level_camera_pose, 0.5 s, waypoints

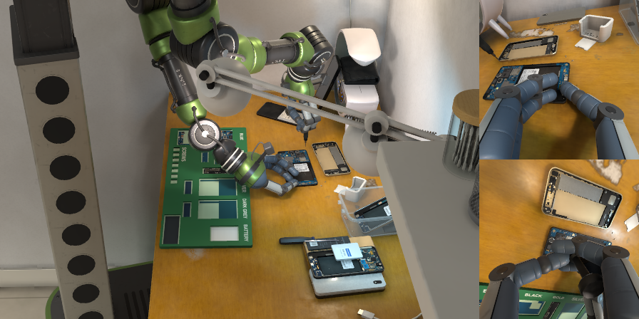R 158 990 1496, 13 97 -20, 51 -24 -83, 0, tips 0 3 125, 12 0 129, -12 4 128. L 124 1033 1359, 82 47 33, 21 30 -93, 3, tips 0 10 146, 12 -10 147, -12 -10 146. Base. Camera 1054, 0 58 81, 100 0 0
R540747624513597480551476417000t500500500i500500500m500500500 L531758590582547533521530407003t500500500i500500500m500500500 B500500500

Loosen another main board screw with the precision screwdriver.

R542747625487597479454475415000t500515487i500485490m500489493 L531759590582547534521530407003t500501500m500503500
